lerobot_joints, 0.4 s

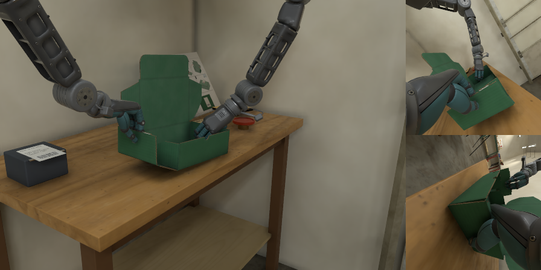R joints -54 10 -17 80 -44 22 -38, 18 -122 21, 60 -7 -79, 5 100 -5, 4, tips 13 38 123, 21 58 124, 5 57 124, -13 57 121. L joints -14 66 -74 99 -10 27 7, 20 197 119, 1 -38 -93, -2 93 -38, 0, tips 14 -39 125, 20 -52 124, 4 -53 126, -13 -55 123. Torso joints 736. Base. Camera -665 870 419, 55 -78 -30, -82 -57 1
{"right_j1.pos": -53.6, "right_j2.pos": 10.0, "right_j3.pos": -17.1, "right_j4.pos": 80.3, "right_j5.pos": -43.6, "right_j6.pos": 22.3, "right_j7.pos": -38.2, "right_grip.pos": 4, "right_thumb_x.pos": 12.8, "right_thumb_y.pos": 38.5, "right_thumb_z.pos": 122.9, "right_index_x.pos": 20.5, "right_index_y.pos": 58.0, "right_index_z.pos": 123.5, "right_middle_x.pos": 4.7, "right_middle_y.pos": 57.4, "right_middle_z.pos": 123.9, "right_ring_x.pos": -12.6, "right_ring_y.pos": 56.9, "right_ring_z.pos": 120.7, "left_j1.pos": -14.1, "left_j2.pos": 65.6, "left_j3.pos": -74.0, "left_j4.pos": 99.5, "left_j5.pos": -10.4, "left_j6.pos": 26.5, "left_j7.pos": 6.8, "left_grip.pos": 0, "left_thumb_x.pos": 14.2, "left_thumb_y.pos": -39.0, "left_thumb_z.pos": 124.6, "left_index_x.pos": 20.3, "left_index_y.pos": -52.3, "left_index_z.pos": 124.2, "left_middle_x.pos": 4.4, "left_middle_y.pos": -53.1, "left_middle_z.pos": 126.0, "left_ring_x.pos": -13.0, "left_ring_y.pos": -55.4, "left_ring_z.pos": 123.0, "t1.pos": 736.3, "forward.pos": 0.0, "left.pos": 0.0, "turn_left.pos": 0.0}

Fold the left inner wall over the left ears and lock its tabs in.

{"right_j1.pos": -53.6, "right_j2.pos": 9.5, "right_j3.pos": -16.5, "right_j4.pos": 79.8, "right_j5.pos": -43.6, "right_j6.pos": 23.0, "right_j7.pos": -39.0, "right_grip.pos": 0, "right_thumb_x.pos": 13.7, "right_thumb_y.pos": 61.1, "right_thumb_z.pos": 113.0, "right_index_x.pos": 20.2, "right_index_y.pos": 47.4, "right_index_z.pos": 119.4, "right_middle_x.pos": 4.8, "right_middle_y.pos": 51.2, "right_middle_z.pos": 121.1, "right_ring_x.pos": -11.6, "right_ring_y.pos": 56.9, "right_ring_z.pos": 120.8, "left_j1.pos": -7.6, "left_j2.pos": 63.2, "left_j3.pos": -83.4, "left_j4.pos": 114.1, "left_j5.pos": -14.4, "left_j6.pos": -2.4, "left_j7.pos": 12.1, "left_grip.pos": 0, "left_thumb_x.pos": 17.0, "left_thumb_y.pos": -60.6, "left_thumb_z.pos": 115.8, "left_index_x.pos": 19.9, "left_index_y.pos": -44.0, "left_index_z.pos": 120.5, "left_middle_x.pos": 4.7, "left_middle_y.pos": -44.8, "left_middle_z.pos": 121.9, "left_ring_x.pos": -11.6, "left_ring_y.pos": -47.9, "left_ring_z.pos": 119.6, "t1.pos": 736.1, "forward.pos": 0.2, "left.pos": 0.0, "turn_left.pos": 0.0}
